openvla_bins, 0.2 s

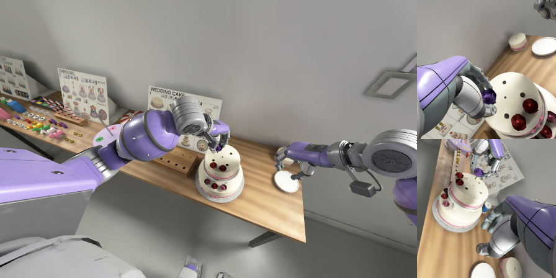R 247 101 434, 0 67 75, -64 -58 51, 30, tips 15 24 125, 23 69 125, 6 70 125, -10 40 66. L 35 28 514, 0 67 74, -69 54 -48, 28, tips 15 -24 124, 24 -67 125, 6 -67 125, -10 -42 57. Base. Head 20 48. Camera 636, 0 -67 -74

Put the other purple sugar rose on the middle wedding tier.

128 128 128 128 128 128 80 128 128 128 128 128 128 128 128 128 128 128 128 141 136 127 128 128 128 35 128 128 128 128 128 128 128 128 128 128 128 128 128 128 128 128 128
